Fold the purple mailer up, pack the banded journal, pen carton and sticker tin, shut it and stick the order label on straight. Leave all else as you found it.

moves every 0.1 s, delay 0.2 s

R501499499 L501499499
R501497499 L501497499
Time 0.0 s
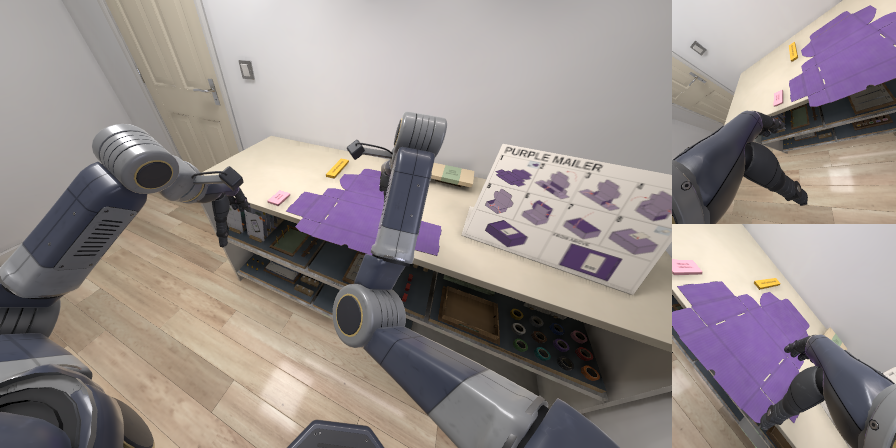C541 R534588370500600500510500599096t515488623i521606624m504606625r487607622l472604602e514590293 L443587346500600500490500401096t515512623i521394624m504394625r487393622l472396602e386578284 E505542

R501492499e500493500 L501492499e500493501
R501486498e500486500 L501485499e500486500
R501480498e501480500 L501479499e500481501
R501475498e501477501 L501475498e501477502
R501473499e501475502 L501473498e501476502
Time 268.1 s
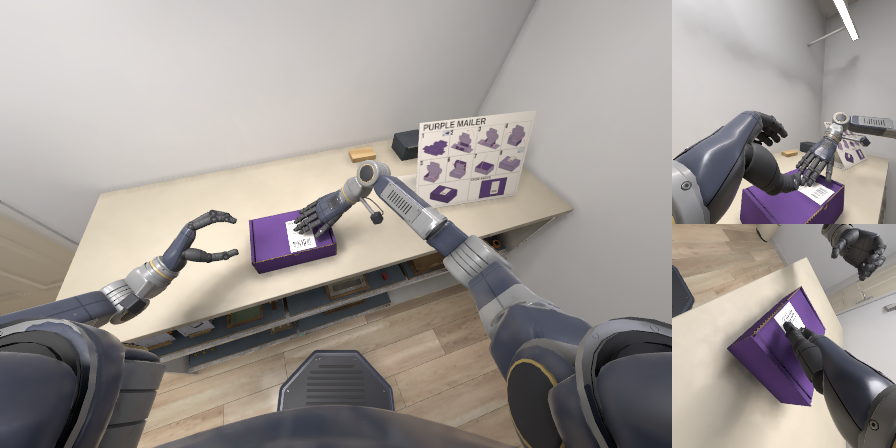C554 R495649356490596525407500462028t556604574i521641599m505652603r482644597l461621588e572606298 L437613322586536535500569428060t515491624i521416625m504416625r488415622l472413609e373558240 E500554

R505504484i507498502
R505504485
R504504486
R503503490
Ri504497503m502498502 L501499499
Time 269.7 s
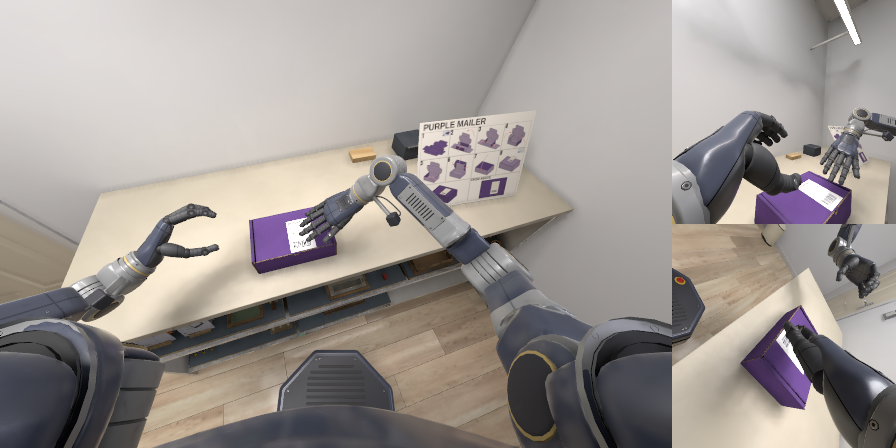C554 R504636347493596525408503461029t556604574i528643598m504654602r482644597l460621588e581606294 L429608322586536535500569428060t515491624i521416625m504416625r488415622l472413609e373553238 E500554

R534472501
R532474501e517487500
R521484500 Le500498505
hold
hold
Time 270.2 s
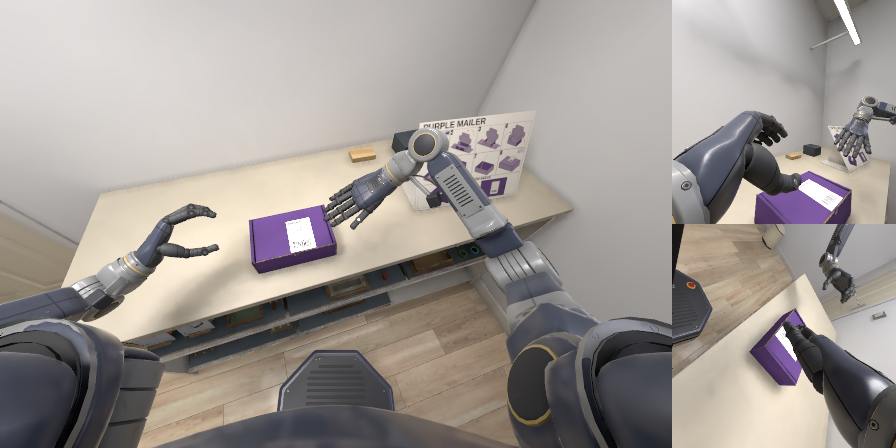C554 R521621348492596525408503461030t556604574i527644597m504654602r482644597l461621588e590601293 L429608322586536535500569428060t515491624i521416625m504416625r488415622l472413609e373553238 E500554

hold
R500499499
hold
hold
R501500499
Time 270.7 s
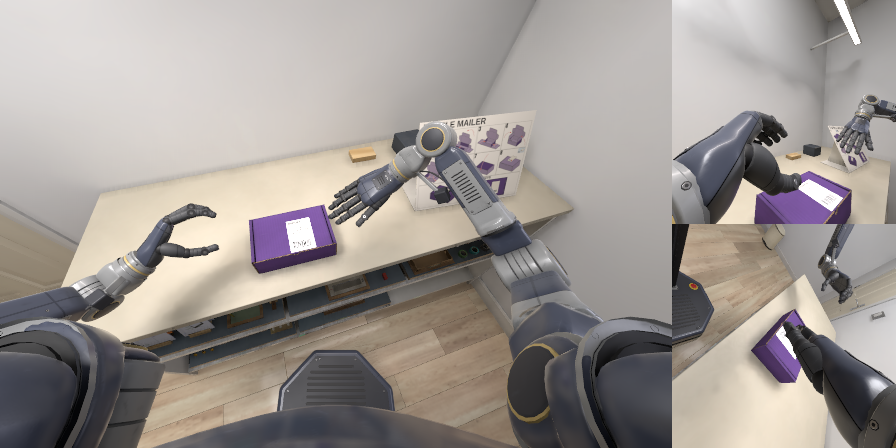C554 R523620347493597525408503461030t556604574i527644597m504654602r482644597l461621588e591600293 L429608322586536535500569428060t515491624i521416625m504416625r488415622l472413609e373552239 E500554

hold
hold
hold
hold
hold
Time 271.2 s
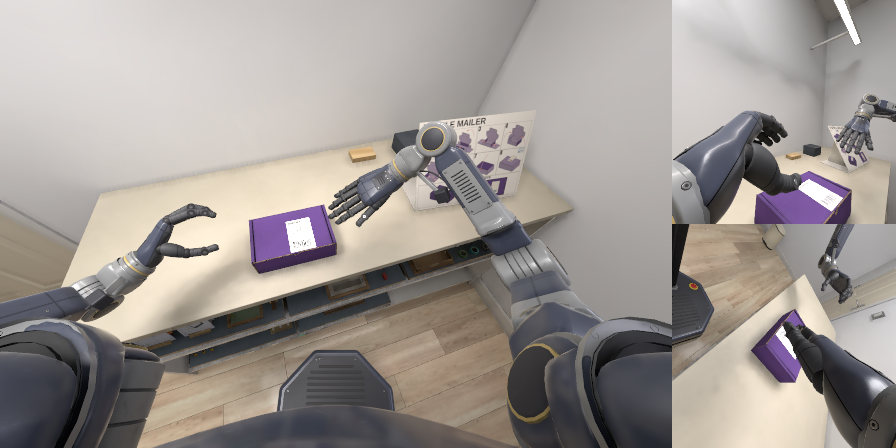C554 R523620347493597525408503461030t556604574i527644597m504654602r482644597l461621588e591600293 L429608322586536535500569428060t515491624i521416625m504416625r488415622l472413609e373552239 E500554

hold
hold
